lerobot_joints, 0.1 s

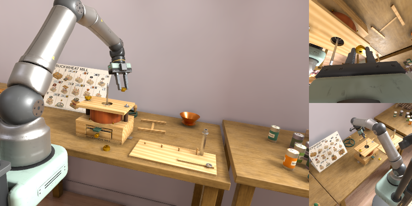R joints -2 36 -11 81 -15 79 128, 562 -126 229, -29 -33 -90, 75 -66 0, 30. Torso joints 518. Base. Camera -475 -470 499, 94 16 -30, 20 -98 10
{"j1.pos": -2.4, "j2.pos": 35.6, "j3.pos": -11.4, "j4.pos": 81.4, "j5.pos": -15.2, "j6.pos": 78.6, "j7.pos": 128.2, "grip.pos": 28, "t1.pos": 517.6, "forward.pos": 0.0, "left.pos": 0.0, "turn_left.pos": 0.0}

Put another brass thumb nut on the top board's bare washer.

{"j1.pos": -1.2, "j2.pos": 29.0, "j3.pos": -11.9, "j4.pos": 90.3, "j5.pos": -17.8, "j6.pos": 74.2, "j7.pos": 122.9, "grip.pos": 0, "t1.pos": 517.5, "forward.pos": 0.0, "left.pos": 0.0, "turn_left.pos": 0.0}
